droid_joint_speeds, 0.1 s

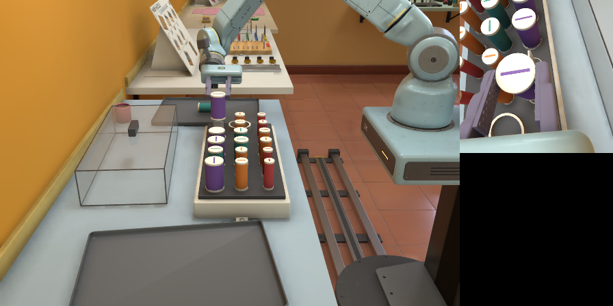R joints 19 50 7 93 33 85 14, 607 34 164, 0 88 -47, 100 1 2, 36. Torso joints 523. Base. Camera 546 1113 514, 1 -90 -43, -100 -1 0

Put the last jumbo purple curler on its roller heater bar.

[0.01, 0.05, 0.00, -0.02, 0.00, -0.01, -0.02, 0.63, 0.000, 0.000, 0.000, 0.00]
